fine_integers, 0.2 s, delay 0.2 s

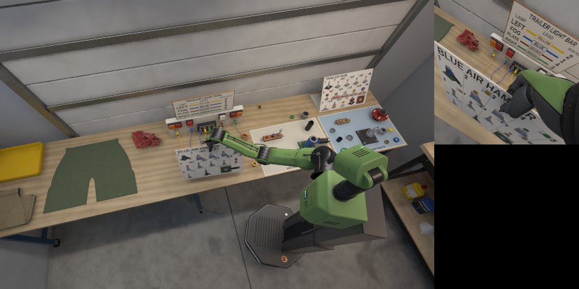R 626 -294 325, -2 35 -94, 43 -84 -33, 0, tips 16 37 124, 21 50 125, 8 49 122, -12 46 121. Base. Camera 468 315 1600, 8 -45 -89, -98 -18 0
62583,-29415,32542,-27166,-6201,-772,0,1557,3730,12386,2131,4987,12493,780,4883,12239,-1163,4640,12107,0,0,0

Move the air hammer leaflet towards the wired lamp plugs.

62233,-29381,31930,-27155,-6198,-776,0,1521,6667,10975,1885,3252,11611,482,3878,11639,-1178,4431,12003,5,0,-1
